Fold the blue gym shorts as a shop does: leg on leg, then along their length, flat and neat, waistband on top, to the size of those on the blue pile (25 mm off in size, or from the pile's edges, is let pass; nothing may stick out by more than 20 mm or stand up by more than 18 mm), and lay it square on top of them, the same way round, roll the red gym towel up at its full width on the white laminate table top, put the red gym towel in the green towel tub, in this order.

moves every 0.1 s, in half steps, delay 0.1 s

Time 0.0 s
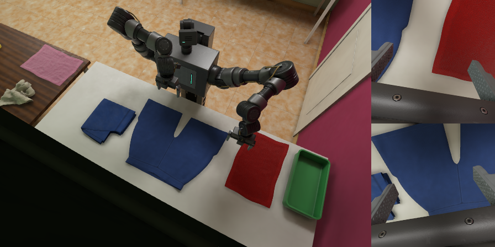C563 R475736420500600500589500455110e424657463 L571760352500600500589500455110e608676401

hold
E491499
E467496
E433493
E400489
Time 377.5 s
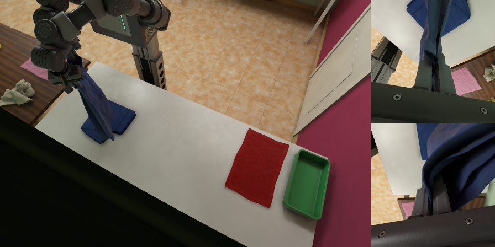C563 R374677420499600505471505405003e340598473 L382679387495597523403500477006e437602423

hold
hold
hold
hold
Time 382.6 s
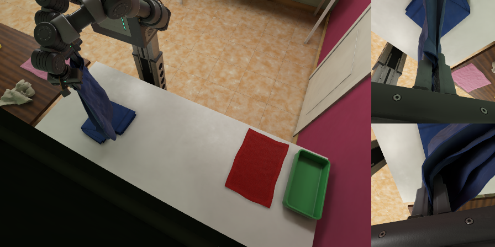C563 R378678419505600505457506410003e337601471 L381681385494597523400496492006e436604421

R518504501501520496500 L493504493499520507500e493514490
R521504501500520494500 L493506493499522507500e493514490
R521504501500522494500 L493506496499522507500e491512492
R521504501500524494500 L491504497497522506500e490512493
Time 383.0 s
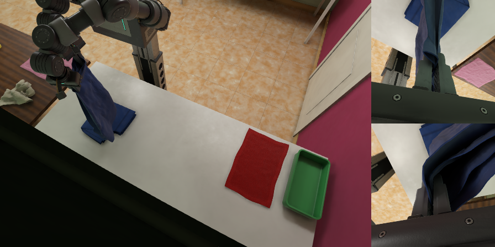C563 R382679419509599504445508417004e336604468 L379682384493597524401491506006e434607419

R521504501501524493500 L490504496497522506500
R521502501501524493500 L489504497499522507500
R521504501500522494500 L490506499499522507500
R521502501500522494500 L492506500499522507500
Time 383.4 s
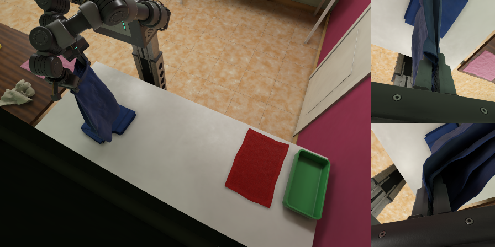C563 R386681418514599503433512427004e334606466 L377683384493596525403487521006e433608418

R521504501500522494500 L493504502499522507500
R521502501501522493500 L493504502497522509500
R521502501500522494500 L492504503496522507500
R518502501500520494500 L492502503497520506500
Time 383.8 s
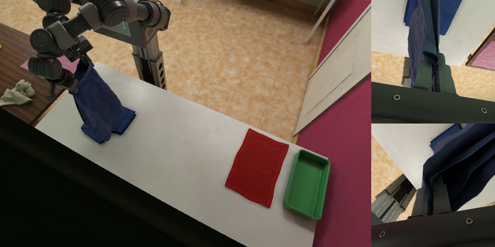C563 R389681418518598501425514436004e333609465 L376684385492596526408483534006e432609418

R518502501500520494500 L492502503497518506500
R517502503500518494500 L494502503499516507500
R517502503500516494500 L494502503499516507500e500506494
R517502503501514496500 L497502503497514506500
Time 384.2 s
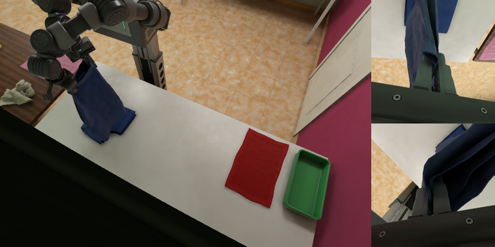C563 R393682417522598498417517448004e331612463 L375685386492596527414480547006e432609418

R514500503501512496500 L496502501499512504500
R513500504500510497500 L497500500497510503500
R510500504500508497500 L497500500497508503500
L497498500
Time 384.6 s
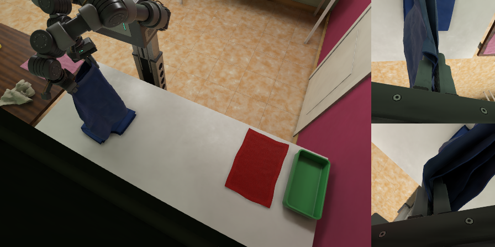C563 R395683417524597496413520454004e330613462 L374685387492596528419478554006e432609418

hold
R504498504500502500500
hold
hold
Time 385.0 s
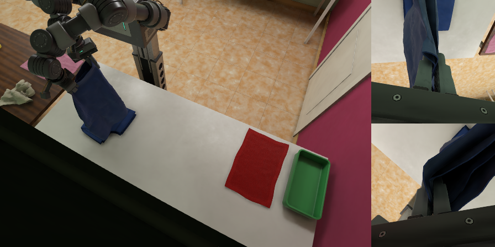C563 R395683417525597495413520456004e330613462 L374685387492596528420478555006e432609418

R503498506
hold
hold
hold
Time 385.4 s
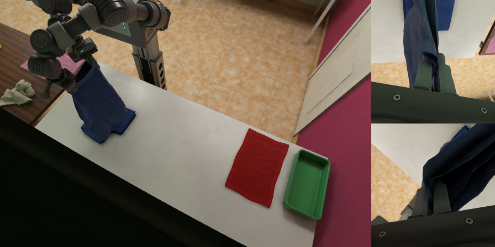C563 R395683417525597495413520456004e330613462 L374685387492596528420478555006e432609418

hold
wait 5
R503506506 L499508499
R504516507 L500516500
R504520507 L501522501
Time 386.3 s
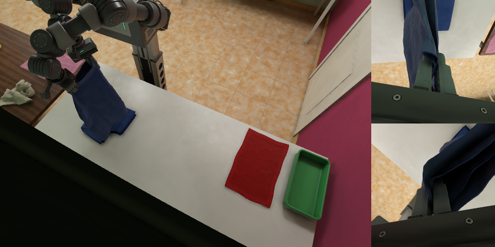C563 R395684417525597495413520456004e330614461 L374686388492596528420478555006e432610417

R504520507 L500520500e507514484
R503520508 L499520501e507516484
R502520507 L499520501e505516486
R502518507 L499518501e505514489
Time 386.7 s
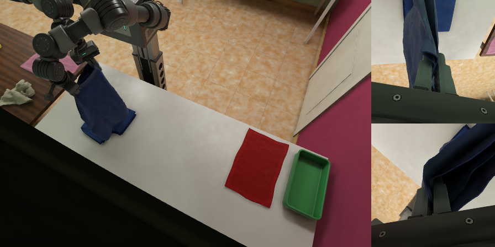C563 R396689417525597495413520456004e329617460 L374691388492596528420478555006e433612415

R502516507 L499516501e505512489
R500516508 L497516503
R496514510 L493516504
R489514514 L486514506
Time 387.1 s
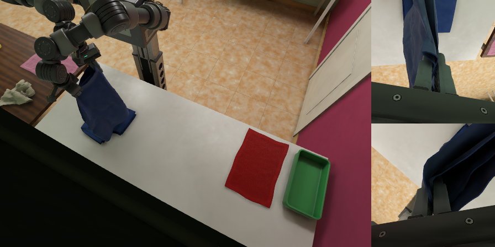C563 R395692418525597495413520456004e327619459 L374694389492596527420478555006e433615413

R482514516 L479514510
R476512519 L473514513
R472512520 L469512515
R471512522 L466512515
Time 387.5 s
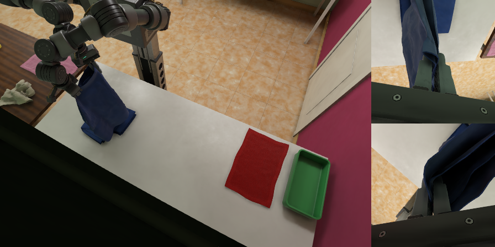C563 R391695421525597495413520456004e321620459 L370698391492596528420478555006e430617413

R469512523 L465512516
R469512523 L465514516
R469512523 L466512518
R471514522 L468512516
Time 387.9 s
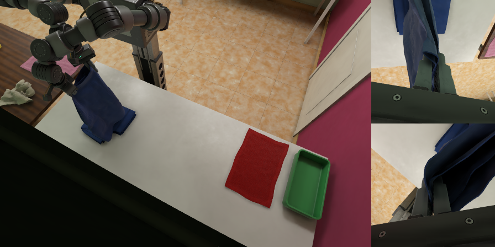C563 R385698424525597495413520456004e314622461 L364700395492596528420478555006e425619413

R474514522 L469514515
R478516520501500501500 L473516513
R479516519 L476516513
R479516519 L479516513497498503500
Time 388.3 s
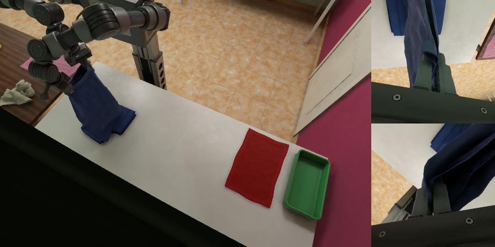C563 R379701428524597495413520456004e309624462 L358703399492596528420478555006e421622414

R479516522500498503500 L478516515
R481518523 L478516515
R482518522 L479516516
R482518522 L479518516497498503500
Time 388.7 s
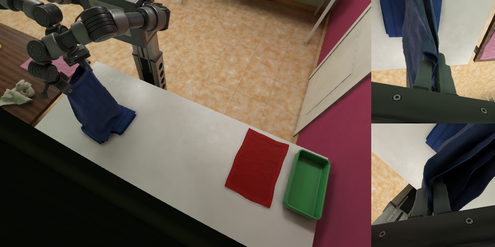C563 R375705431523597496413519455004e304626464 L354707402492596527419477555006e419625414

R482518522e483504509 L480518515
R485518521500500503500 L483518514
R486518520 L485516513497498500500
R486518520500498503500 L485516513
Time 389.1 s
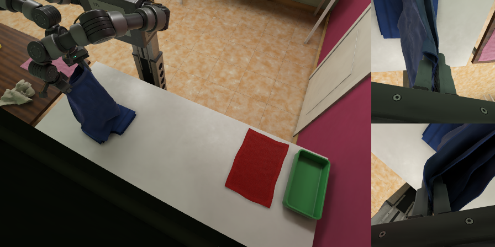C563 R371709435522597495413518455004e301627465 L350711405491596526419477554006e417627414

R486518520 L485516513497498503500
R486518520499498501500 L486516512497496503500
R489518520 L487516510497496503500
R490518519500498503500 L489516512497498503500
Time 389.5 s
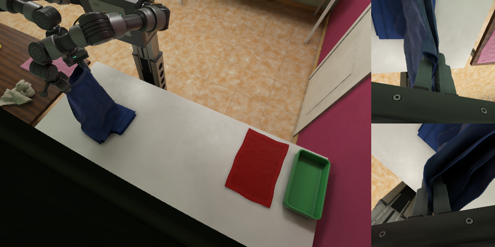C563 R368713438521598495413517453004e298629466 L348714408490596525418477553006e416629414

R490518519 L489516512497498503500
R492518520500500503500 L492516511497496503500
R492518520500500503500 L492516511497496503500
R492520520500498503500 L492516511497496503500
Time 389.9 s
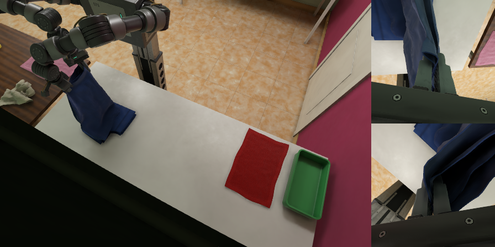C563 R366717441520598495413515453004e297631466 L346718411488596524418477552006e415631413

R493520519500498503500 L492516511
R493520519499498504500 L493516510497498503500
R495516517 L493514510499498504500
R497510514 L497508506499498504500
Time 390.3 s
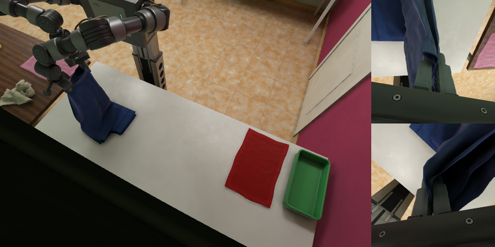C563 R364720444518598495413513452004e296633465 L345721413487596523417477551006e415633412

hold
hold
hold
hold
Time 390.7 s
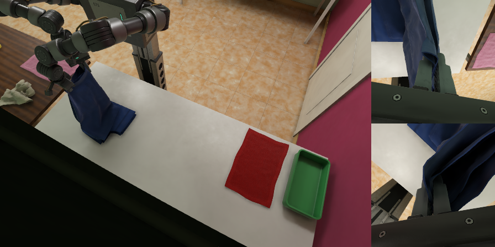C563 R364722445517598494414512451004e296634465 L344722414486596523417475550006e416634411

hold
hold
hold
hold
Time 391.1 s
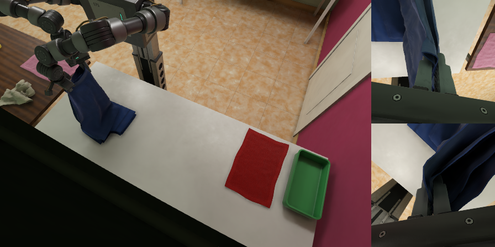C563 R363722445517598494414512451004e296634465 L344722414486596523417475550006e416634411

hold
hold
hold
hold
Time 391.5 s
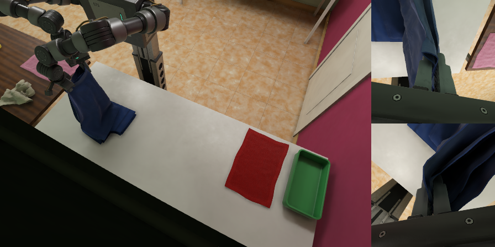C563 R364722445517598494414512451004e296634465 L344722414486596523417475550006e416634411

hold
hold
R514488497 L510486493497500500500
R525476494499500499500 L520474488
R534468491 L528466485
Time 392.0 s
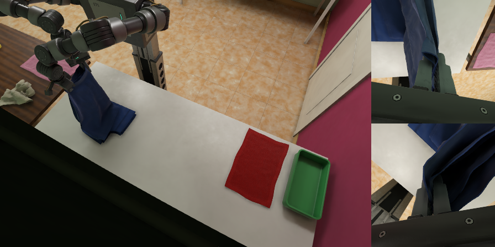C563 R365721444518598494414513451004e296633465 L345720414486596523417476551006e416633411

R534468491497502500500 L529466484496500501500
R532468490497502500500 L528466485
R531470491497502497500 L525468485
R530470490497502497500 L525468485
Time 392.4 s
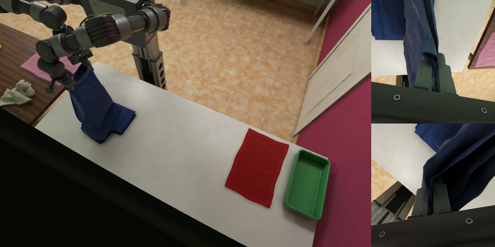C563 R372714441518598492413512452004e302628464 L352713411486597521417476551006e423627410

R530470490 L525470485497502500500
R530470490499502499500e525476500 L525470485
R531470491499502499500e524476501 L527468484
R531472491497502497500e525478500 L527468484497500500500
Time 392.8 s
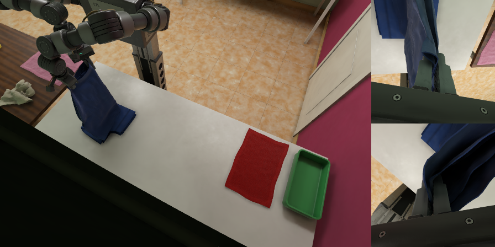C563 R377708438519598490413513453004e307624463 L357708408486597521418477552006e429622410

R530472492e524482498 L525470485
R528472491499502499500 L524472484
R527472490499502499500 L524470484497500500500
R528470491 L524468484
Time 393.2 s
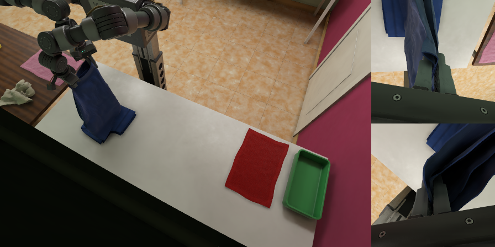C563 R382703436520597489412513453004e311621463 L362702406487597520418478553006e433618410

R528468491499500499500 L525466485
R528468491497500500500 L525466485496500501500
R528470491 L524466484
R527472492499500499500 L522468485
